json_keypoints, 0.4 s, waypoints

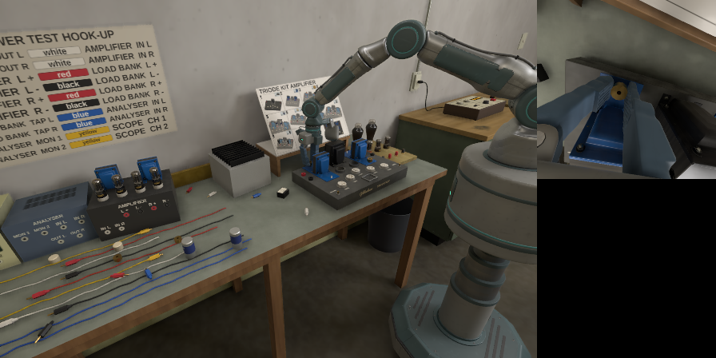R 688 152 58, 1 0 -100, -27 -96 0, 22. Base. Camera 82 1067 589, 61 -63 -49, -74 -67 -7
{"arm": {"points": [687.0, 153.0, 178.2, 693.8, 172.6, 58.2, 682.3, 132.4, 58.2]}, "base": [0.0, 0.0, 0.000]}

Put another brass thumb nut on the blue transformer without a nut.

{"arm": {"points": [686.2, 154.0, 175.8, 690.0, 161.9, 55.7, 683.2, 142.8, 55.9]}, "base": [0.0, -0.2, 0.000]}
